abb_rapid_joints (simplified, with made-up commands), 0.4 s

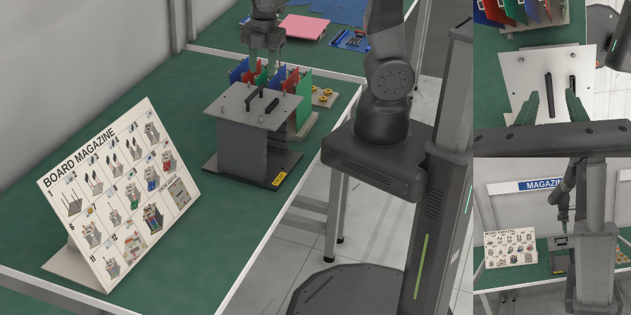R joints -40 12 110 0 57 -64, 349 161 1089, 0 0 -100, -97 -25 0, 40. Torso joints 537. Base. Camera -674 1459 1906, 54 -63 -55, -76 -65 0
MoveAbsJ [-39.9,12.3,109.9,0.2,57.5,-64.4], v10, fine, tool0;
g_MoveTo 40.4;
Set_torso [536.9];
Set_base [0.0,0.0,0.0];

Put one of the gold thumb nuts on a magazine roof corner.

MoveAbsJ [-39.9,12.2,110.0,0.2,57.4,-64.5], v300, fine, tool0;
Set_base [-19.3,-87.1,0.1];
